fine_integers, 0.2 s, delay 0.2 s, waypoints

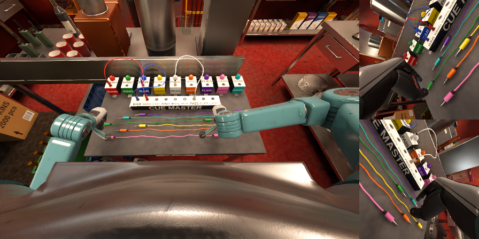R 350 -190 107, 1 -34 -94, 100 4 0, 13, tips 15 27 124, 15 67 126, 6 43 74. L 339 356 107, 1 34 -94, -100 2 0, 13, tips 15 -27 124, 15 -67 125, 7 -43 74. Base. Head 0 62. Camera 93 -1 611, 47 0 -88, 0 -100 0
35005,-19040,10750,19934,20658,-3499,1298,1516,2722,12409,1486,6699,12590,645,4341,7373,33862,35631,10736,-20132,20480,3523,1287,1489,-2710,12420,1492,-6661,12513,656,-4334,7398,0,0,0,-13,10837

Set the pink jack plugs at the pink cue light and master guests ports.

34847,-19155,8048,19951,20674,-3479,1362,1504,2704,12436,1469,6666,12586,638,4355,7358,33611,35470,7895,-20189,20444,3505,1287,1486,-2722,12420,1510,-6716,12506,644,-4326,7323,-4,1,2,-12,10809
